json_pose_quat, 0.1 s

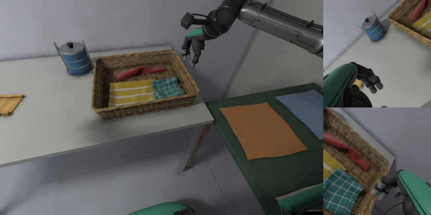R 563 -258 201, 0 0 -100, 100 8 0, 33, tips 15 22 124, 24 71 126, 6 71 125, -10 40 66, -21 39 59. L 420 330 201, 0 1 -100, -100 9 0, 31, tips 15 -24 124, 24 -69 125, 6 -70 125, -10 -40 66, -21 -39 59. Base. Head -15 44. Camera 124 -21 493, 62 -19 -76, -26 -97 3
{"right": {"position": [0.563, -0.258, 0.201], "rotation": [0.000, -0.678, -0.735, -0.001], "gripper": 0.033, "thumb": [0.015, 0.022, 0.124], "index": [0.024, 0.071, 0.126], "middle": [0.006, 0.071, 0.125], "ring": [-0.010, 0.040, 0.066], "little": [-0.021, 0.039, 0.059]}, "left": {"position": [0.420, 0.330, 0.201], "rotation": [0.003, -0.676, 0.737, 0.002], "gripper": 0.031, "thumb": [0.015, -0.024, 0.124], "index": [0.024, -0.069, 0.125], "middle": [0.006, -0.070, 0.125], "ring": [-0.010, -0.040, 0.066], "little": [-0.021, -0.039, 0.059]}, "base": [0.000, 0.000, 0.000], "head": [-0.262, 0.767]}

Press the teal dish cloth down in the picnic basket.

{"right": {"position": [0.564, -0.257, 0.200], "rotation": [0.001, -0.679, -0.734, 0.000], "thumb": [0.015, 0.023, 0.124], "ring": [-0.010, 0.041, 0.066]}, "left": {"index": [0.024, -0.070, 0.126], "little": [-0.021, -0.040, 0.059]}}
